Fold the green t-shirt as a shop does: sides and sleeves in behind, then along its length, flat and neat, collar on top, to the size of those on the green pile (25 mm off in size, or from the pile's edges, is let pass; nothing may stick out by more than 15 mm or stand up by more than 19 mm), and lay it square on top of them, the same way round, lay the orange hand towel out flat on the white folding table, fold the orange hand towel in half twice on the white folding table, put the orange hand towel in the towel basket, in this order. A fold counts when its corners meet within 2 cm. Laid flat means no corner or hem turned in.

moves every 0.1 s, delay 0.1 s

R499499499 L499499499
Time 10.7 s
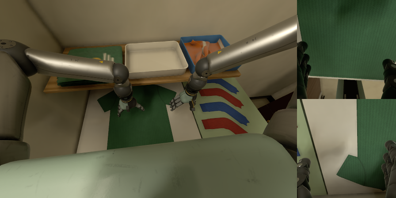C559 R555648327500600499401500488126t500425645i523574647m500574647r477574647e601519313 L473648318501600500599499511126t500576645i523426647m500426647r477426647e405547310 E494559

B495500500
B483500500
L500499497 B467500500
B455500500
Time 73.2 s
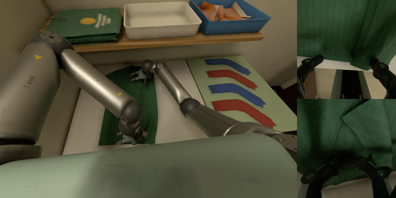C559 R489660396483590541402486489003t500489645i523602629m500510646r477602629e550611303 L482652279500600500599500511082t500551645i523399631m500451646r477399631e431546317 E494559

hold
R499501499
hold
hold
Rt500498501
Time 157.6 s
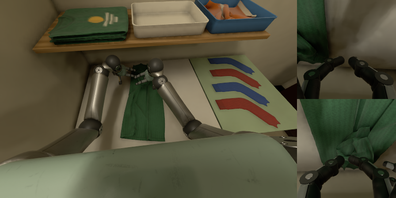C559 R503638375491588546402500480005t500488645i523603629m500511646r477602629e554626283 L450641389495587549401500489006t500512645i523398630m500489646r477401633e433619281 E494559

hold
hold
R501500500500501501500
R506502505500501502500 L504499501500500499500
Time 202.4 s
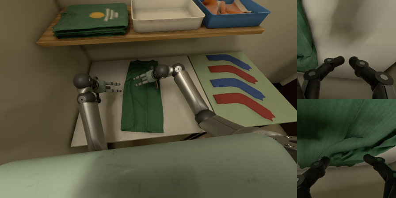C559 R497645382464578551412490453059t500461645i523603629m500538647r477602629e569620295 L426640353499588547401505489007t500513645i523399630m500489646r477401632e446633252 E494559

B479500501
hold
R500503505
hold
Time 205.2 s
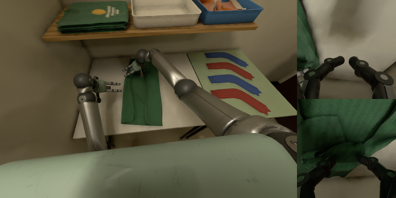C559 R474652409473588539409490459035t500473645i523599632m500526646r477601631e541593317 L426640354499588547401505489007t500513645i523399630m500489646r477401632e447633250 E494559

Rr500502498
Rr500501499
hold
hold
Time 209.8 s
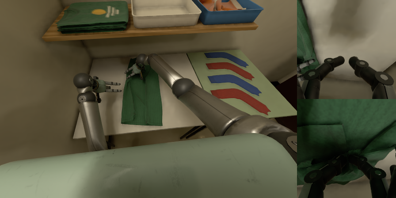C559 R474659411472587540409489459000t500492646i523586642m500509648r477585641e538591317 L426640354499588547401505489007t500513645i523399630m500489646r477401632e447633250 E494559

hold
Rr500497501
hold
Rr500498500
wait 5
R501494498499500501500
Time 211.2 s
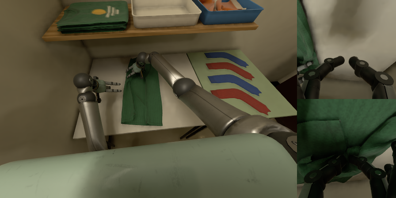C559 R474656410469587538410486459000t500492646i523582644m500509648r477578645e541592317 L426640354499588547401505489007t500513645i523399630m500489646r477401632e447633250 E494559

R504496493499500501500
R505499491
R505499489
R505499488
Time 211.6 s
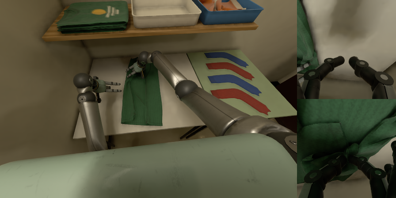C559 R475654407468587537410484459000t500492646i523582644m500509648r477578645e543594316 L426640354499588547401505489007t500513645i523399630m500489646r477401632e447633250 E494559

R507499488
R507500487
R506500488
R504499493
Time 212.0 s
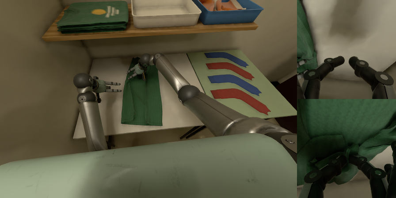C559 R478655402468587537410484459000t500492646i523582644m500509648r477578645e548601312 L426640354499588547401505489007t500513645i523399630m500489646r477401632e447633250 E494559

R502500497
hold
hold
hold
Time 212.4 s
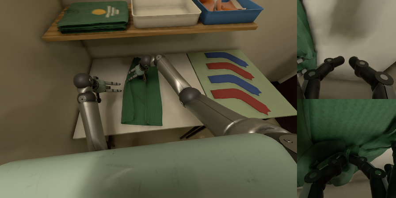C559 R479655401468587537410484459000t500492646i523582644m500509648r477578645e548602312 L426640354499588547401505489007t500513645i523399630m500489646r477401632e447633250 E494559

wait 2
R499497502
R496494506501501500500
R495493508502501501500
R495494508502500501500
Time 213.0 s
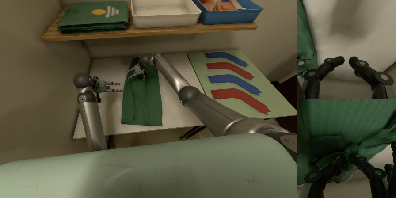C559 R477653403468587538410484460000t500492646i523582644m500509648r477578645e547600313 L426640354499588547401505489007t500513645i523399630m500489646r477401632e447633250 E494559

R495494510502500501500
R495495511
R495496511502500500500
R495496511502501501500
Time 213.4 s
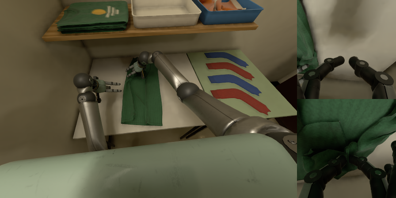C559 R475652408467586539410484460000t500492646i523582644m500509648r477578645e545596315 L426640354499588547401505489007t500513645i523399630m500489646r477401632e447633250 E494559

R496497511502501501500
R497497511502500501500
R498498509502500500500
R498498508
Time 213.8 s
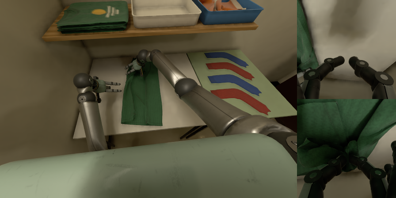C559 R473651414467584542410484460000t500492646i523582644m500509648r477578645e541591318 L426640354499588547401505489007t500513645i523399630m500489646r477401632e447633250 E494559

R499499504501500501500
R500498501501500501500
hold
hold
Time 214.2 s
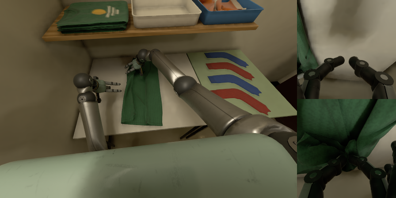C559 R473651415466584543410484460000t500492646i523582644m500509648r477578645e540589318 L426640354499588547401505489007t500513645i523399630m500489646r477401632e447633250 E494559

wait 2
R501499498
R502499497 B501501500
R504499497 B502502500
R505499497 B502504500
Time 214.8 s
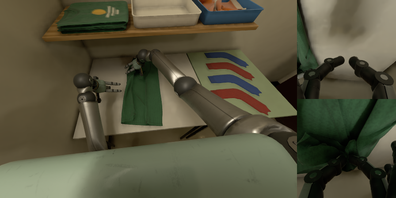C559 R473651415466584543410484460000t500492646i523582644m500509648r477578645e540590318 L426640354499588547401505489007t500513645i523399630m500489646r477401632e447633250 E494559

R506499496 B503506500
R508498495 B505507500
R508498494 B506508500
R510499494 B506509500
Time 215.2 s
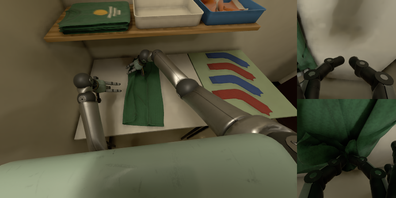C559 R476651414466584543410484460000t500492646i523582644m500509648r477578645e544593317 L426640354499588547401505489007t500513645i523399630m500489646r477401632e447633250 E494559

R512500494 B507510500
R512499492 B508511500
R513499492 B508512500
R514499492 B509513500
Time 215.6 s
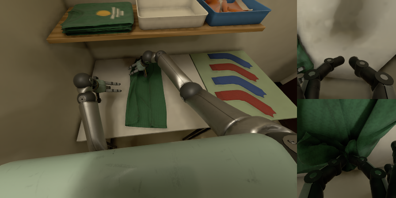C559 R481651411466584543410484460000t500492646i523582644m500509648r477578645e549597315 L426640354499588547401505489007t500513645i523399630m500489646r477401632e447633250 E494559

R515498492 B509513500
R514499492 B509513499
R515499492 B509513499
R515499491 B509513500
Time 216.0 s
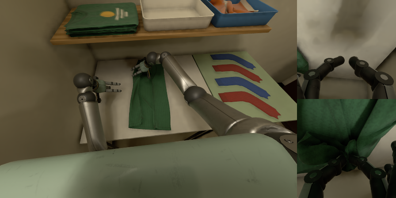C559 R488651407466584543410484460000t500492646i523582644m500509648r477578645e555602312 L426640354499588547401505489007t500513645i523399630m500489646r477401632e447633250 E494559

R515499492 B509513500
R513500492e507508494 B509513500
R513499493 B509513500
R513500493 B508512500
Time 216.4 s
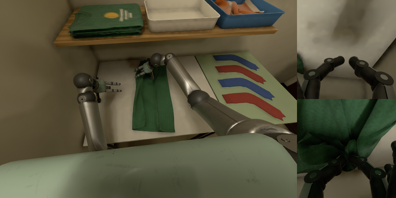C559 R494651404466584543410484460000t500492646i523582644m500509648r477578645e560606309 L426640354499588547401505489007t500513645i523399630m500489646r477401632e447633250 E494559

R512498494 B507510500
R510499493 B507509500
R510499494 B506509500
R509499495 B505508500
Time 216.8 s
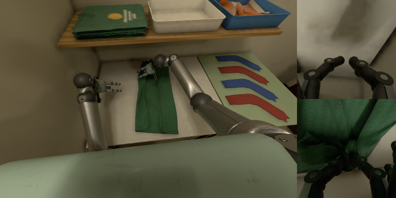C559 R498651402466584543410485459000t500492646i523582644m500509648r477578645e563607308 L426640354499588547401505489007t500513645i523399630m500489646r477401632e447633250 E494559

R506499496 B504506500
R505499496 B503504500
R504499497 B502503500
hold
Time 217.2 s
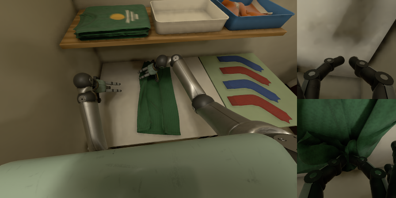C559 R501651401466584543410484460000t500492646i523582644m500509648r477578645e565608306 L426640354499588547401505489007t500513645i523399630m500489646r477401632e447633250 E494559

R501499499
hold
hold
hold
R496493498502500501500
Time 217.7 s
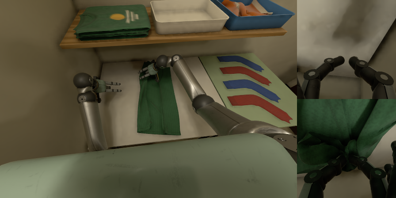C559 R501651401466584543410484460000t500492646i523582644m500509648r477578645e565609306 L426640354499588547401505489007t500513645i523399630m500489646r477401632e446633250 E494559

R492487498503501501500
R490485497504501502500
R489485497504500502500
R488487497504500502500
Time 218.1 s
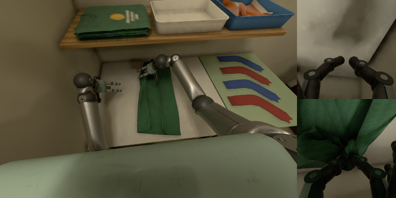C559 R497646400465581547410484460000t500492646i523582644m500509648r477578645e565610305 L426640354499588547401505489007t500513645i523399630m500489646r477401632e446633250 E494559

R487487497505501502500
R487489497505501502500
R486490497505501502500
R484493497505500502500
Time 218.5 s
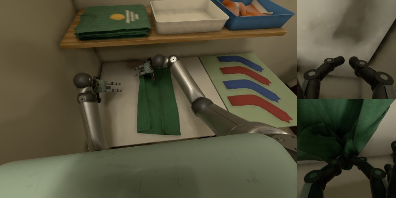C559 R492641400463577553410484460000t500492646i523582644m500509648r477578645e564611304 L426640354499588547401505489007t500513645i523399630m500489646r477401632e446633251 E494559

R483495497504500502500
R482498497502499501500
R480499496501498501500
R478498496501498500500
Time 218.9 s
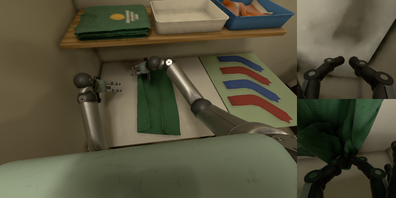C559 R485640399461574556410484458000t500492646i523582644m500509648r477578645e563612303 L426640354499588547401505489007t500513645i523399630m500489646r477401632e446633251 E494559

R478499497500498500500
R478499497500498500500
R478499496500497500500
R480498497500497500500
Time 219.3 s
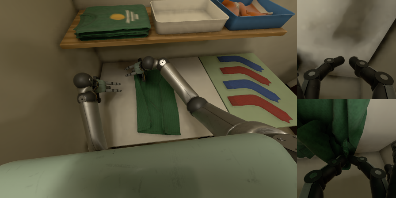C559 R475640398460573555412484456000t500492646i523582644m500509648r477578645e558610305 L426640354499588547401505489007t500513645i523399630m500489646r477401632e446633250 E494559

R481498497499497500500
R484502497497498499500
R484504497496498498500
R486507498496497497500
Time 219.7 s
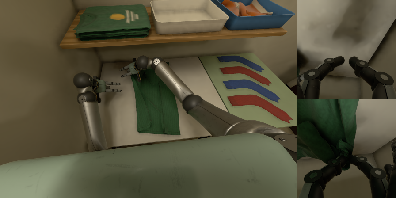C559 R467640397458575551413484452000t500492646i523582644m500509648r477578645e552608307 L426640354499588547401505489007t500513645i523399630m500489646r477401632e446633251 E494559

R487509498496497497500
R488510498496498498500
R489512498496498498500
R490512498496498498500
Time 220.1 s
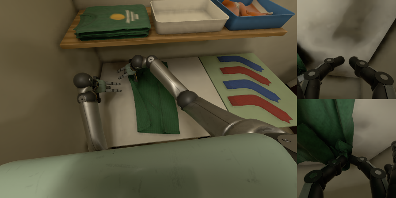C559 R461645396459580545415484450000t500492646i523582644m500509648r477578645e545604310 L426640354499588547401505489007t500513645i523399630m500489646r477401632e447633250 E494559

R491511498497498498500
R495506498498498499500
R499501499
R501499499500500500500
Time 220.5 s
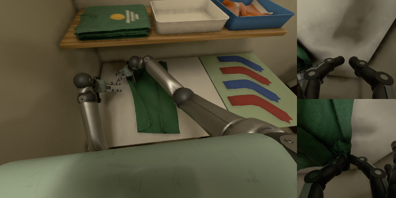C559 R457650396460583540416484448000t500492646i523582644m500509648r477578645e540601311 L426640354499588547401505489007t500513645i523399630m500489646r477401632e447633250 E494559

hold
hold
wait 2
R500500499
R499503498499500500500
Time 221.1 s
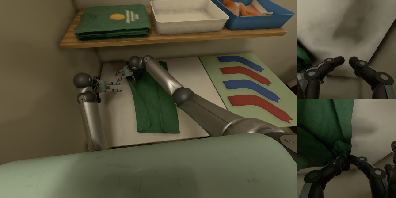C559 R457650396460583540416484449000t500492646i523582644m500509648r477578645e540601311 L426640354499588547401505489007t500513645i523399630m500489646r477401632e447633250 E494559

R499507498498500499500
R498510498498500498500
R498510498498499498500
R499509498497499498500
